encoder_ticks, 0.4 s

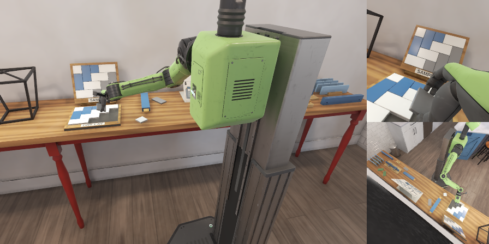R joints -8 58 89 -69 113, 437 -641 88, 37 -28 -89, -4 -96 28, 45, tips 15 17 124, 24 77 125, 7 77 125, -11 43 56. Torso joints 723. Base. Camera 339 516 628, -27 -82 -51, -95 30 2
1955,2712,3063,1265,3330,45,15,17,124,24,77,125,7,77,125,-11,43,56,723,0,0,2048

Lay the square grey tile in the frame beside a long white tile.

1960,2708,3062,1262,3324,30,17,31,122,23,70,124,6,70,124,-11,43,56,723,-39,-2,2130
